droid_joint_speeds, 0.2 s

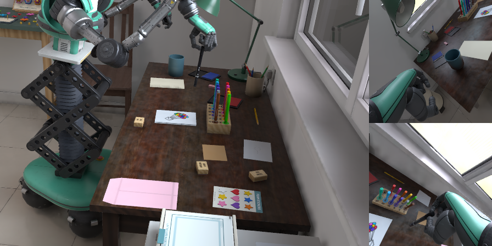R joints 65 33 -14 89 28 -106 13, 601 -345 327, -5 -7 -100, 99 -15 -4, 2, tips 18 34 106, 19 57 108, 7 44 64, -9 41 58, -21 40 53. L joints -14 44 51 119 75 -91 -25, 356 467 196, 0 0 -100, -94 34 0, 14, tips 17 -27 107, 17 -67 108, 7 -43 74, -10 -40 66, -21 -39 60. Torso joints 238. Base. Camera 622 -1859 780, -4 90 -44, 99 8 8

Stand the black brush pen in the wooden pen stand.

[0.46, -0.44, -0.24, -0.51, -0.18, 0.04, 0.23, 1.00, 0.000, 0.000, 0.000, 0.000, 0.000, 0.000, 0.000, 0.005, -0.002, -0.005, 0.003, -0.004, -0.001, 0.004, -0.008, 0.00, 0.00, 0.00, 0.00, 0.00, 0.00, 0.00, 0.86, 0.000, 0.000, 0.000, 0.000, 0.000, 0.000, 0.000, 0.000, 0.000, 0.000, 0.000, 0.000, 0.000, 0.000, 0.000, 0.000, 0.000, 0.000, 0.00]
